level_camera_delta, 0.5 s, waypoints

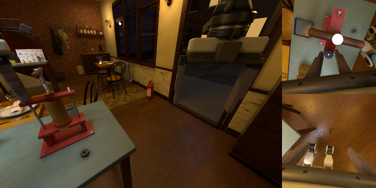R 178 152 235, 0 100 0, 96 0 -29, 128. L -398 153 278, 0 100 0, 85 0 -53, 39. Base. Head 17 27. Camera 395, 0 46 89, 100 0 0

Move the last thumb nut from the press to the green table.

R500500500 L501500501500562500500 B500500500
